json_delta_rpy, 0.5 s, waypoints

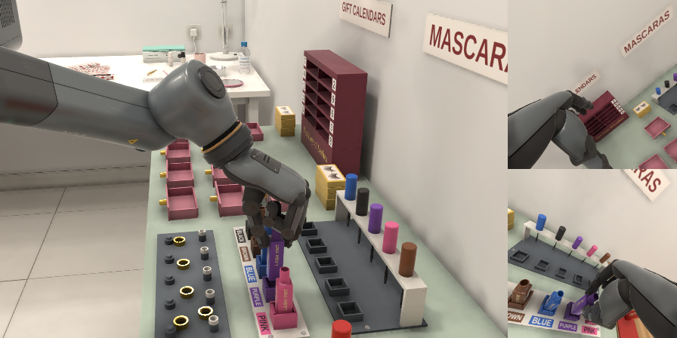R 546 -335 93, 0 0 -100, 96 -27 0, 6, tips 16 29 123, 25 59 125, 6 45 64, -14 43 56. L 543 113 392, 0 0 -100, -100 0 0, 96, tips 17 13 122, 29 -106 123, 6 -107 125, -18 -107 121. Base. Camera 442 -925 448, 11 91 -39, 99 -12 0

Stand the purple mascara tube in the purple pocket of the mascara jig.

{"right": {"position": {"x": -0.7, "y": -2.1, "z": -1.9}, "rotation": {"roll": 0.1, "pitch": 0.0, "yaw": 0.1}, "grip": 0.00, "thumb": {"thumb_x": 2.5, "thumb_y": 9.9, "thumb_z": -2.6}, "index": {"index_x": -1.0, "index_y": -10.2, "index_z": -3.4}, "middle": {"middle_x": 0.0, "middle_y": 0.1, "middle_z": 0.0}, "ring": {"ring_x": 0.2, "ring_y": -0.4, "ring_z": 0.3}}, "left": {"position": {"x": 0.3, "y": -0.1, "z": 0.0}}, "base": {"forward": -0.2, "left": 0.0, "turn_left": 0.0}}
